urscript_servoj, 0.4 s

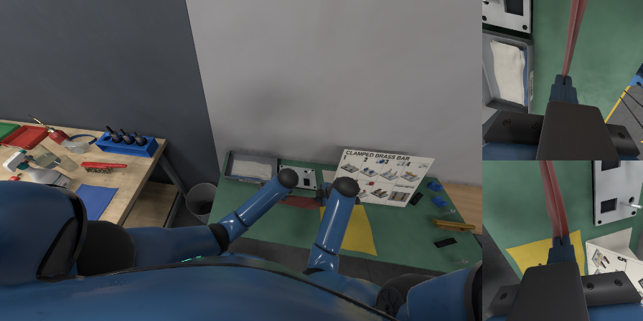R joints 16 -1 118 3 -106 -104, 443 -308 1009, 20 0 -98, 98 -1 20, 2. L joints -45 19 93 -8 -103 -48, 446 -111 1009, 19 0 -98, -98 1 -19, 2. Torso joints 815. Base. Head 9 54. Camera 102 11 1731, 58 9 -81, 15 -99 0
servoj([0.2817, -0.0123, 2.0574, 0.0562, -1.8515, -1.8211]) # right
rq_move(249) # right
servoj([-0.7909, 0.3234, 1.6198, -0.1401, -1.8033, -0.8342]) # left
rq_move(249) # left
set_torso([0.815])
set_base([0.000, 0.000, 0.0000])
set_head([0.1497, 0.9501])

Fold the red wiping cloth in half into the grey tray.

servoj([0.2727, 0.0126, 2.0788, 0.0683, -1.8516, -1.8079]) # right
rq_move(255) # right
servoj([-0.7852, 0.3330, 1.6512, -0.1751, -1.8065, -0.8466]) # left
rq_move(255) # left
